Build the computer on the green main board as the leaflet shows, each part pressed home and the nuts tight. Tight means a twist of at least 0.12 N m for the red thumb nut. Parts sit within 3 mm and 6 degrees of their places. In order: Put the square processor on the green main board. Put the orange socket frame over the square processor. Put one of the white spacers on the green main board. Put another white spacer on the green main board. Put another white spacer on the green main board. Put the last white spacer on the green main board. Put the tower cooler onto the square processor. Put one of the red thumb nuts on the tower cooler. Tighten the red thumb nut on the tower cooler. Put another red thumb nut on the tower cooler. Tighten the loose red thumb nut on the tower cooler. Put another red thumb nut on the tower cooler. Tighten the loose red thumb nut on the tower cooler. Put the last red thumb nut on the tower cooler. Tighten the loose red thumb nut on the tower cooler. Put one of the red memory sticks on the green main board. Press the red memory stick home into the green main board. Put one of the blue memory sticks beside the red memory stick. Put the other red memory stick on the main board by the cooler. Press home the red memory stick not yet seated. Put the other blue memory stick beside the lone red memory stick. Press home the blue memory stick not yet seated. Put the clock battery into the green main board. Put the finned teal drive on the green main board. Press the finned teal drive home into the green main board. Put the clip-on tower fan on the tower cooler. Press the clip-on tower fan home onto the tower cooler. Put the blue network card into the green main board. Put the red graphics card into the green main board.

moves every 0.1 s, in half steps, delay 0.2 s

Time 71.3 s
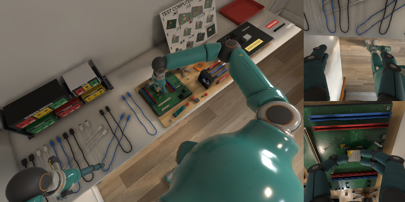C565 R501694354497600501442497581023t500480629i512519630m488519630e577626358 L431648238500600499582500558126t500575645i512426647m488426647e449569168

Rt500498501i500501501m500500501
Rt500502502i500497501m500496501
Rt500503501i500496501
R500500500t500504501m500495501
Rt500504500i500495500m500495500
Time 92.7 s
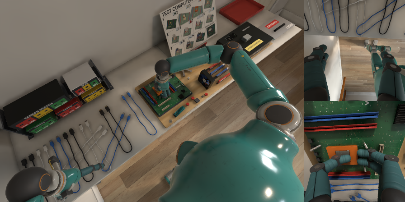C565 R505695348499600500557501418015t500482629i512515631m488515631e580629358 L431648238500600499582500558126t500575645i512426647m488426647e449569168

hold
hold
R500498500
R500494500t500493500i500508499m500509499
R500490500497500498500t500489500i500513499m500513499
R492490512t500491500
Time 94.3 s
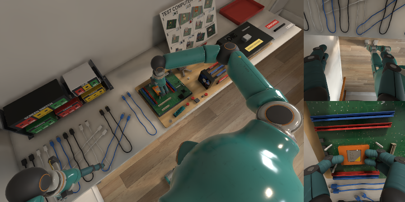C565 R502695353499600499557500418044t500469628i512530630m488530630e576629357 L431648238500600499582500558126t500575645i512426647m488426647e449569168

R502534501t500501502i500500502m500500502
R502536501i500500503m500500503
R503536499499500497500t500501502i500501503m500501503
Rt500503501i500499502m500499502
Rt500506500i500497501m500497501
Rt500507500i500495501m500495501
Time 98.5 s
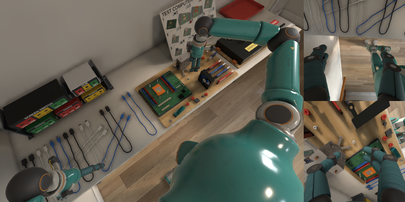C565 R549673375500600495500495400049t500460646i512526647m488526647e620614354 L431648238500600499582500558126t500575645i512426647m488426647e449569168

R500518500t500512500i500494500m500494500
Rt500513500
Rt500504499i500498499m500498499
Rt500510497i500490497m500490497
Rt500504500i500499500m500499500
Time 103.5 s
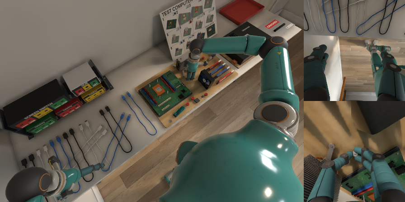C565 R549695375500600494500494400002t500489646i512507647m488508647e618622355 L431648238500600499582500558126t500575645i512426647m488426647e449569168

hold
hold
R500498500
R500492500
R499484502
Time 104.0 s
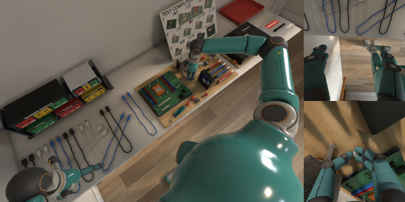C565 R549695375500600494500494400003t500489646i512508646m488509647e618622355 L431648238500600499582500558126t500575645i512426647m488426647e449569168

R497478498500502500500
R488464490501506498500
R472452480501512498500
R441460458500522500500e462488511
R416478438500530500500
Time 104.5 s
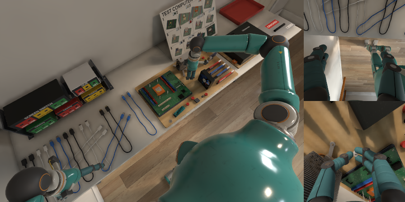C565 R547689373500600495497495400003t500489646i512509646m488509647e617619355 L431648238500600499582500558126t500575645i512426647m488426647e449569168

R406486428500536500500
R405488426500538500500
R406486428500538500500
R404486427499536502500e407506505
R404488427499538502500e403502500
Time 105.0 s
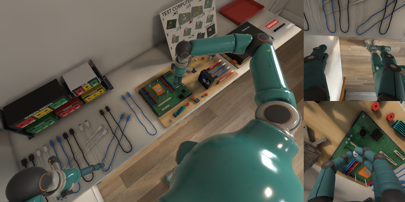C565 R524683356499600495468495405003t500489646i512509646m488509647e597621359 L431648238500600499582500558126t500575645i512426647m488426647e449569168

R412490433502536501500
R442504456502524501500
R472516480
R494516494499504502500
R500506500
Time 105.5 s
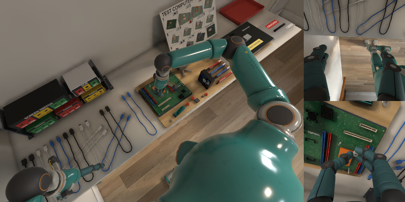C565 R503682340498600496443496418003t500489646i512509646m488509647e578623358 L431648238500600499582500558126t500575645i512426647m488426647e449569168

hold
R500500500
hold
hold
hold
R500502500
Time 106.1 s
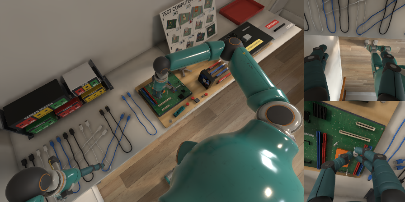C565 R503683340497600496442495418003t500489646i512509646m488509647e578623358 L431648238500600499582500558126t500575645i512426647m488426647e449569168

R502504501498498499500
R503508499
R503510499498500499500
R500512500
R500512500
R500512500
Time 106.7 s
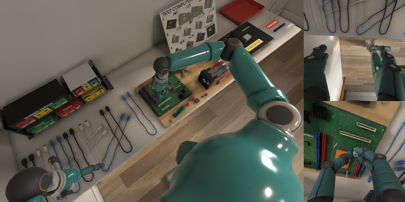C565 R504685340498600495443494418003t500489646i512509646m488509647e578625358 L431648238500600499582500558126t500575645i512426647m488426647e449569168

R500510500
R500510500i500499500
R500512500
R500512500
R500512500
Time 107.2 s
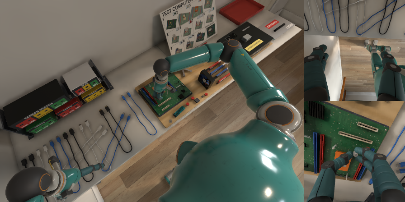C565 R504688340498600495443494418003t500489646i512508646m488509647e578626358 L431648238500600499582500558126t500575645i512426647m488426647e449569168

R501512498
R501512498
R500510500
R500508500
hold
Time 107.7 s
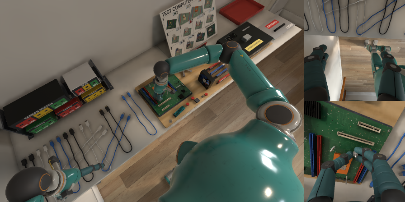C565 R504691340498600495443494418002t500489646i512508646m488509647e578628358 L431648238500600499582500558126t500575645i512426647m488426647e449569168

hold
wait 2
Rt500501500m500499500
Rt500498500i500502500m500502500
Rt500497500i500503500m500503500
Rt500495500i500505500m500505500
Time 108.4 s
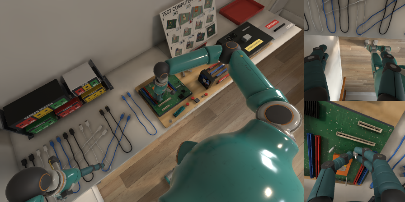C565 R504692340498600495443494418003t500489646i512508646m488509647e578628358 L431648238500600499582500558126t500575645i512426647m488426647e449569168

Rt500497500
hold
Ri500501500m500501500
R500498500i500502500m500501500
R498494499
R498486499
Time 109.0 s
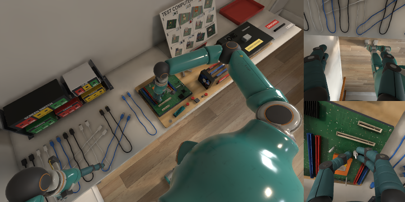C565 R504692340498600495443494418012t500485646i512513646m488514647e578628358 L431648238500600499582500558126t500575645i512426647m488426647e449569168

R498472499
R500466500
R500470500
R500478500
hold
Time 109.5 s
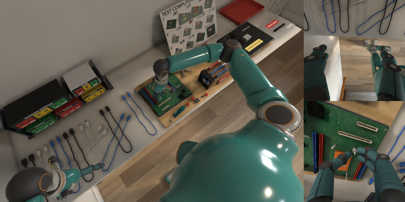C565 R503686339498600495443494418013t500485646i512515647m488514647e578625358 L431648238500600499582500558126t500575645i512426647m488426647e449569168

hold
hold
R499500497
R500500493 B503498500
R500500486 B506495500
R498502485 B507494500
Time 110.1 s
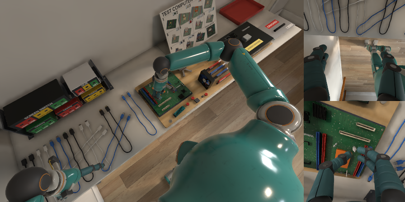C565 R503684339498600495443494418013t500485646i512515647m488514647e578624359 L431648238500600499582500558126t500575645i512426647m488426647e449569169

R499502487 B506494500
R498500489 B504496500
hold
hold
hold
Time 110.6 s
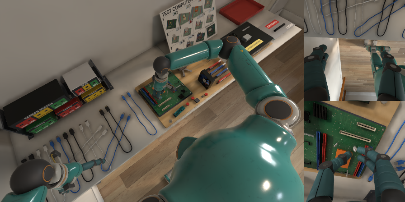C565 R503684340498600495443494418013t500485646i512515647m488514647e577625362 L432648242500600499582500558126t500575645i512426647m488426647e449569172

hold
R502500501
hold
hold
R500466500
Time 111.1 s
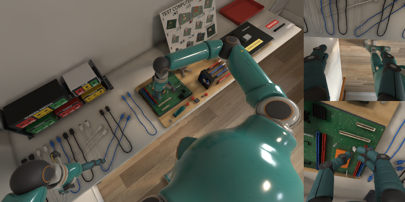C565 R503684339498600495443494418013t500485646i512515647m488514647e577625362 L432648242500600499582500558126t500575645i512426647m488426647e449569172

R503430502
R519414519
R541422540500498500500
R561450565500496500500
R576482579500494500500
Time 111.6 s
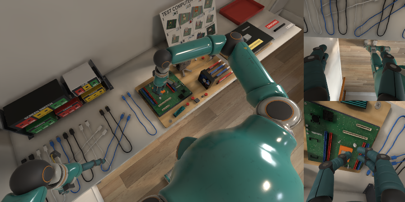C565 R506670342497600495443494418013t500485646i512515647m488514647e582617363 L432648242500600499582500558126t500575645i512426647m488426647e449569172

R583498586e588488499
R583498586501496498500e584486494
R583498586501494498500e577488490
R583498586500494500500
R581498585500494500500
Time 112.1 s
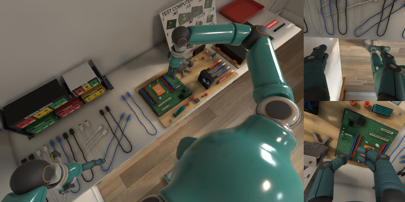C565 R527665364498600495447495416013t500485646i512515647m488514647e605613362 L432648242501600499582500558126t500575645i512426647m488426647e449569172

R581498585
R583498586501496498500
R583500586501494498500
R583498586502494501500
R581498585502496501500e523488491
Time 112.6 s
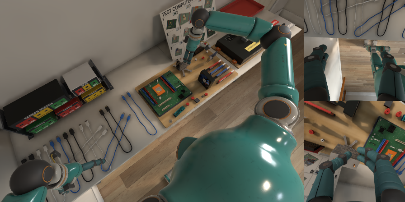C565 R549665387498600494451494413013t500485646i512515647m488514647e619612358 L432648242500600499582500558126t500575645i512426647m488426647e449569172

R583498586501496498500
R581496585501494498500
R581498585503494499500
R581502582503494499500
R573522575
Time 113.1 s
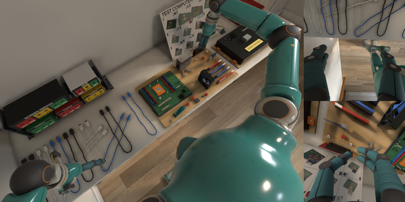C565 R572664411498600495455494411013t500485646i512515647m488514647e621611357 L432648242500600499582500558126t500575645i512426647m488426647e449569172

R559546564501496498500
R533572538
R510582514
R499560502
R498532499
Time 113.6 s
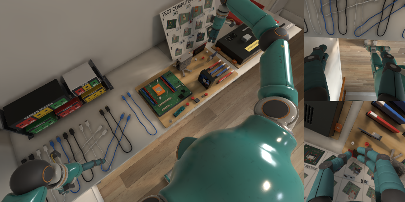C565 R587675426498600495458495409013t500485646i512515647m488514647e616618360 L432648242500600499582500558126t500575645i512426647m488426647e449569172

R498510499
R498504499
hold
hold
hold
